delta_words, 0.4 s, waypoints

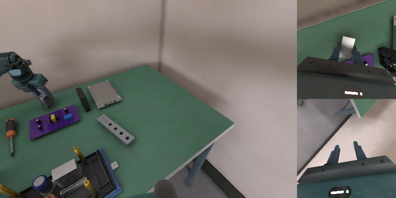R 438 228 149, 5 91 41, -12 -40 91, 43. L -512 425 528, -1 96 26, 100 -1 8, 34. Base. Head 6 41. Camera 1298, 0 65 76, 100 0 0

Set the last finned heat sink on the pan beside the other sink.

L left 1 up 24 close 33 B500500500
